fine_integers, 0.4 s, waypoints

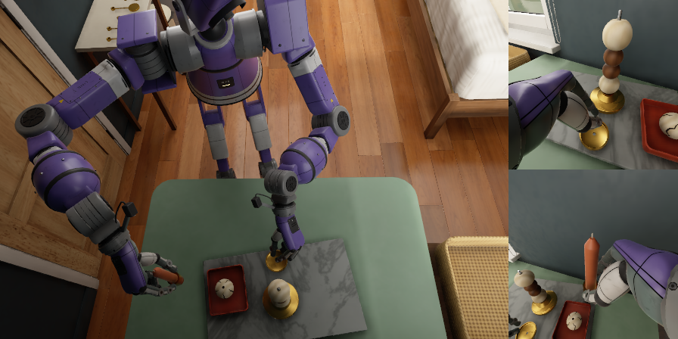R 630 -208 1076, 9 56 -82, 99 -16 -1, 12, tips 16 28 124, 16 65 125, 7 45 62, -11 43 56. L 585 38 872, 27 -47 -84, -87 -50 0, 0, tips 15 -35 125, 16 -54 126, 6 -43 74, -10 -40 66. Base. Camera 813 16 1828, -48 1 -88, 19 98 -9
63040,-20795,107553,-20374,-17300,-6349,1200,1568,2799,12432,1593,6489,12526,657,4509,6242,-1074,4263,5566,58538,3764,87154,23931,-13849,7120,0,1518,-3509,12463,1631,-5413,12598,620,-4335,7404,-992,-4026,6618,0,0,0

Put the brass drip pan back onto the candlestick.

63096,-20796,107594,-20375,-17300,-6350,0,1785,5040,11671,1926,4241,11725,655,4433,6330,-1077,4266,5559,58155,3744,84151,23929,-13847,7114,3827,1563,-862,12473,1525,-8544,12574,617,-4369,7390,-996,-4058,6628,20,14,8
